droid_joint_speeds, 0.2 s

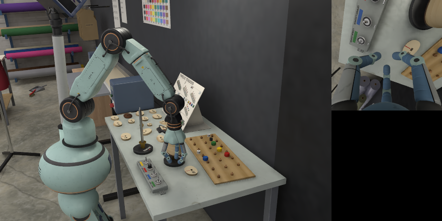R joints 39 29 112 4 37 -40, 351 -289 109, -1 1 -100, 100 -5 -1, 31, tips 0 -23 147, 20 12 146, -20 12 146. Torso joints 321. Base. Camera -75 -1384 782, 32 88 -35, 93 -35 -5

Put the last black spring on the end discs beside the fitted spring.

[-0.08, 0.31, -0.68, -0.07, 0.37, 0.26, 0.78, 0.000, 0.000, 0.000, 0.000, 0.000, 0.000, 0.000, 0.000, 0.000, 0.000, 0.000, 0.000, 0.00]
